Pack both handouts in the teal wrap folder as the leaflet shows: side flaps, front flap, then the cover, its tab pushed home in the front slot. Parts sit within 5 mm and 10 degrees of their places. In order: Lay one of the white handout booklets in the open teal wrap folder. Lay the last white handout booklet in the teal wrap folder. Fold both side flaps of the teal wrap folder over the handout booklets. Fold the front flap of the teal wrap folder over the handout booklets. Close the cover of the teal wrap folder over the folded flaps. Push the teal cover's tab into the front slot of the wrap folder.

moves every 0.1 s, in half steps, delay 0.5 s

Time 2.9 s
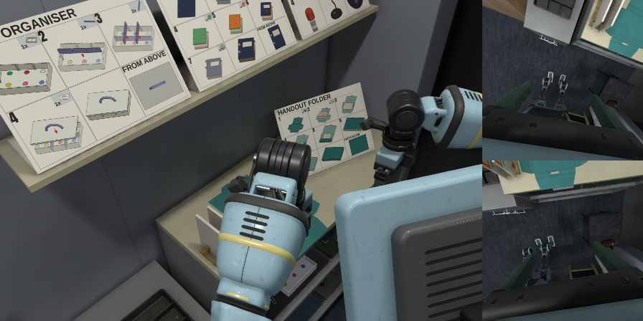C539 R579664423501600500564499577110e651624402 L509643360500600500563500577110e490624294

R507500509500504504500
R507502511501506506500
R510504515501508510500e520512498
R510506519501508512500e526516497
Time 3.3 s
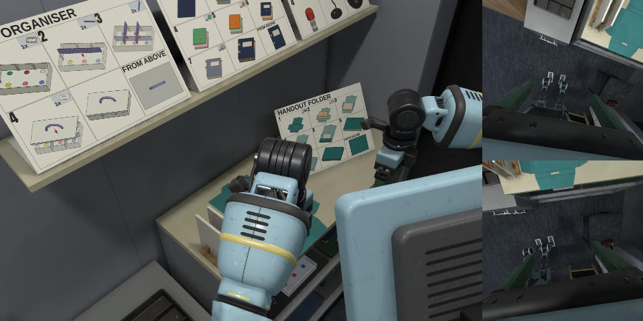C539 R579664423501600501564499577110e651624402 L509643359500600500563500577110e490624294

R511506521502510514500e528522501
R513510523500512514500e531528502
R511512525500512516500e532534502
R509516527500512520500e533540504
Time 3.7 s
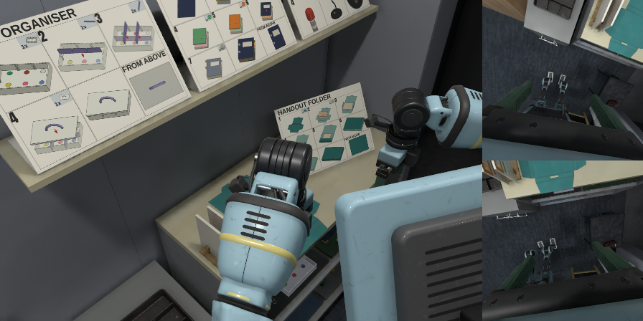C539 R580664425497600501567501575110e653626403 L509643359500600500563500577110e490624294

R507516527501512522500e533546506
R503518528501512522500e531550508
R497522527499512522500e527554509
R491526525499512524500e524558511
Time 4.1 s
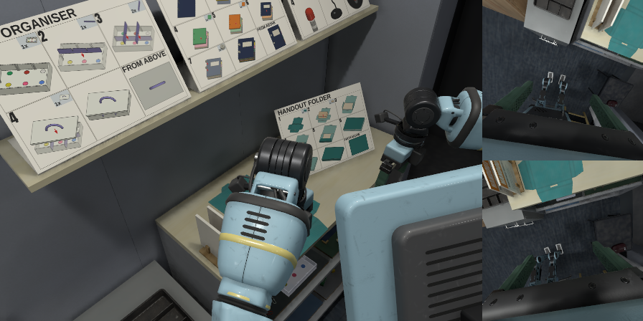C539 R583666429486599502572509569110e659630403 L509643359500600500563500577110e490624294

R485528522497510525500e518562514
R478530517495508523500
R475542511492506519500
R472550503490502515500e498568520
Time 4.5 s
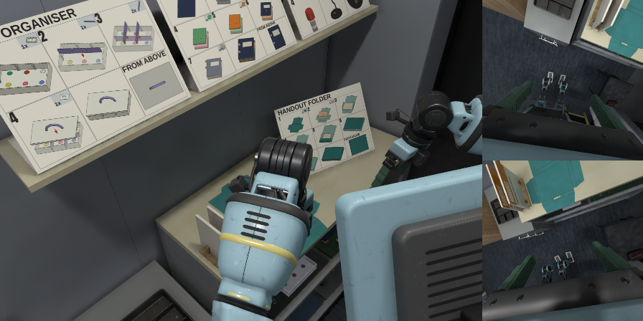C539 R584670435470595505575521562110e667640404 L509643359500600500563500577110e490624294

R469556494487500510500e491566523
R466562484485496506500e483558524
R463562476484494502500e477550525
R458560469486492500500
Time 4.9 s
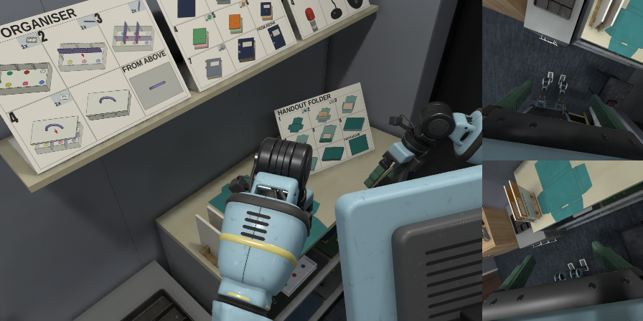C539 R580677440454589504575536556110e670653407 L509643359500600500563500577110e490624294

R451558464488490499500e465546528
R449556460488488497500e461540527
R446550454490486497500e453530528
R443546448493484495500e453524526
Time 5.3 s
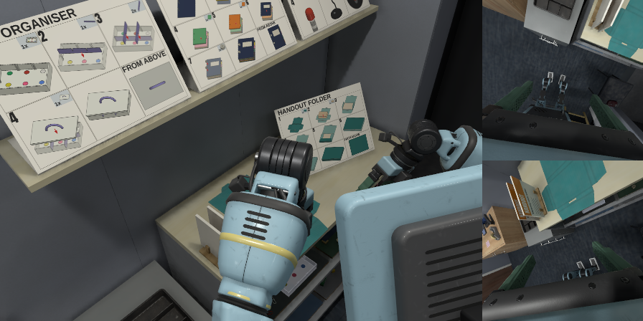C539 R573690438448585494571547553110e669667412 L509643359500600500563500577110e490624294

R447542444495482495500e449522524
R449536444495482495500e446512523
R451538441497482492500e442506523
R455534443501482490500e440500521
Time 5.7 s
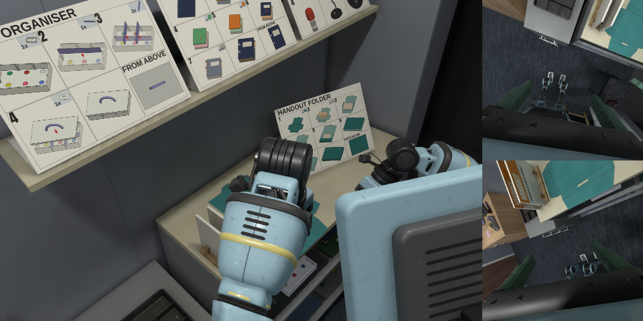C539 R562702430450585482568551553110e661677417 L509642359500600500563500577110e490624294

R461530444505480489500e444494519
R467526446507482489500e441486515
R472526449507482489500e443484513
R477524456509484489500e447478510
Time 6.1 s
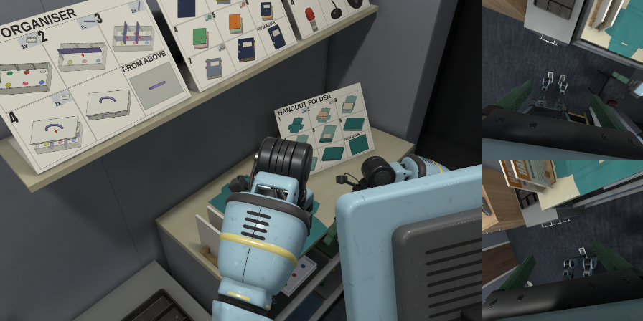C539 R550711418457586473562550560110e650681423 L509643359500600500563500577110e490624294

R483526462511484489500e449476508
R488522467513484490500e454472505
R493520473513486490500e458470503
R495518478513490488500e458468501
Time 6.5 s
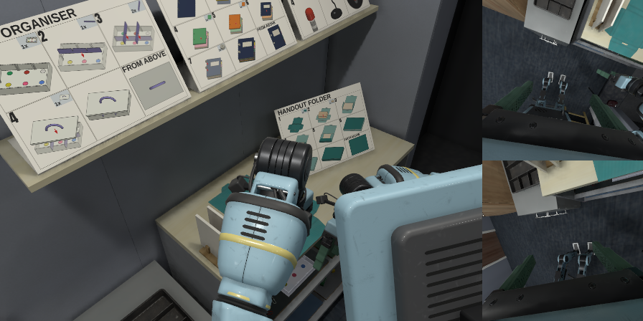C539 R542717406468590471557543570110e637680427 L509643359500600500563500577110e490624294

R498516484513490488500e464470500
R501514488513490490500e468466498
R503514492513492490500e471470497
R503512496513494492500e471474495
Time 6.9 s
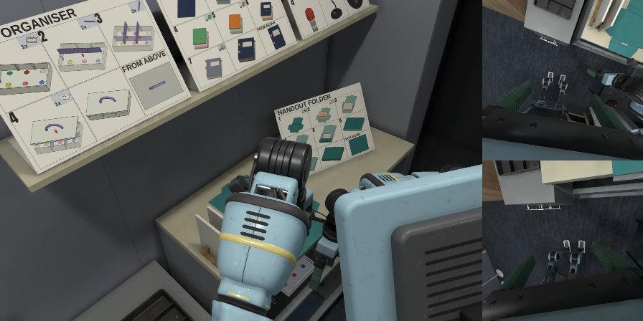C539 R539723398480595475551532580110e626675429 L509643359500600500563500577110e490624294

R504512500511494493500e479474496
R504506502509494493500e479472494
R504506503509496493500
R504506503507498495500e490486499
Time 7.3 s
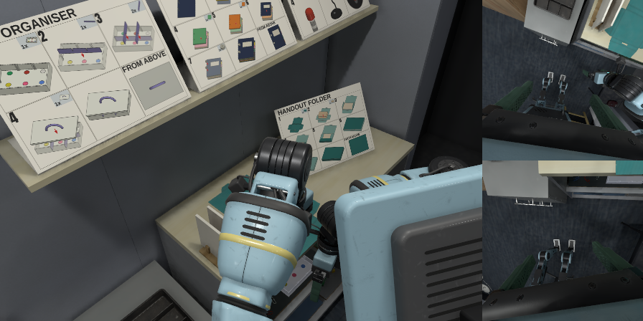C539 R538726395489598483547520586110e618668429 L509643359500600500563500577110e490624294

R504506502506498497500
R502502502e493488495
R502502502502500498500
hold
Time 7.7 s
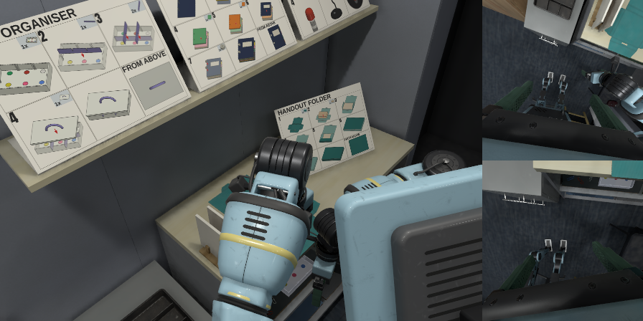C539 R539728395495599491544510589110e613662428 L509643359500600500564500577110e490624294

hold
L484538498503498492460
L467574496504494481460
L455592493503492477460e431550460
